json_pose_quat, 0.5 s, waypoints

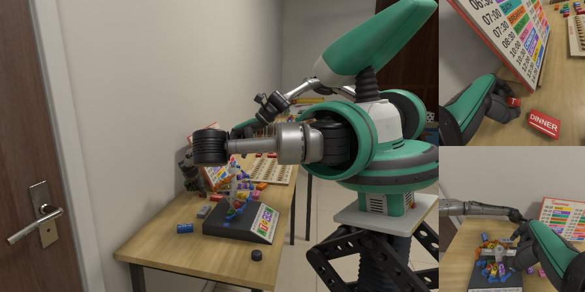R 392 199 250, -8 44 -89, 98 19 1, 25, tips 16 19 124, 15 74 126, 6 44 74, -10 41 66, -21 39 59. L 638 171 18, -12 -34 -93, -94 33 0, 17, tips 15 -25 124, 15 -69 126, 7 -43 74, -10 -40 66, -21 -39 59. Base. Camera -270 852 519, 73 -63 -25, -66 -75 -4
{"right": {"position": [0.392, 0.199, 0.250], "rotation": [0.177, -0.619, -0.750, -0.150], "gripper": 0.025, "thumb": [0.016, 0.019, 0.124], "index": [0.015, 0.074, 0.126], "middle": [0.006, 0.044, 0.074], "ring": [-0.010, 0.041, 0.066], "little": [-0.021, 0.039, 0.059]}, "left": {"position": [0.638, 0.171, 0.018], "rotation": [0.148, 0.570, -0.801, 0.106], "gripper": 0.017, "thumb": [0.015, -0.025, 0.124], "index": [0.015, -0.069, 0.126], "middle": [0.007, -0.043, 0.074], "ring": [-0.010, -0.040, 0.066], "little": [-0.021, -0.039, 0.059]}, "base": [0.000, 0.000, 0.000]}

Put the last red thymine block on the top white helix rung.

{"right": {"position": [0.410, 0.126, 0.245], "rotation": [0.172, -0.652, -0.720, -0.162], "index": [0.015, 0.074, 0.125], "middle": [0.006, 0.044, 0.073], "little": [-0.021, 0.040, 0.059]}, "left": {"position": [0.639, 0.172, 0.015], "gripper": 0.006, "thumb": [0.015, -0.032, 0.124], "index": [0.016, -0.059, 0.126]}}
